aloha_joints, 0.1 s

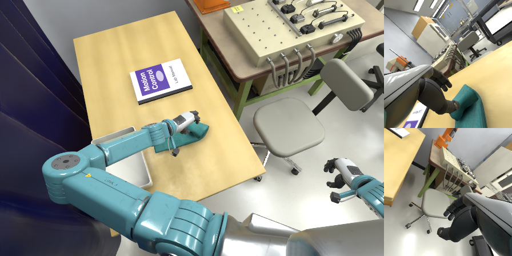R joints 32 32 -43 139 16 -101 48, 400 -132 888, 0 0 -100, 99 17 0, 31, tips 15 24 124, 21 70 125, 4 70 125. L joints -14 84 -14 111 23 -3 48, 449 385 833, 31 -13 -94, -87 37 -33, 37, tips 15 -21 125, 21 -73 125, 4 -73 125. Torso joints 283. Base. Camera 76 216 1616, 41 19 -89, 35 -93 -3
[-0.238, 1.470, -0.249, 1.931, 0.408, -0.061, 0.834, 0.39, 0.015, -0.021, 0.125, 0.021, -0.073, 0.125, 0.004, -0.073, 0.125, 0.554, 0.564, -0.758, 2.422, 0.286, -1.766, 0.829, 0.33, 0.015, 0.024, 0.124, 0.021, 0.070, 0.125, 0.004, 0.070, 0.125, 0.283, 0.000, 0.000, 0.000]

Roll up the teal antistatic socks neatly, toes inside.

[0.240, 1.509, -0.689, 1.940, 0.853, -0.168, 0.459, 0.39, 0.015, -0.021, 0.125, 0.021, -0.072, 0.125, 0.004, -0.073, 0.125, 0.553, 0.564, -0.757, 2.423, 0.287, -1.766, 0.829, 0.32, 0.015, 0.024, 0.125, 0.021, 0.069, 0.126, 0.004, 0.070, 0.125, 0.282, 0.000, 0.000, 0.001]
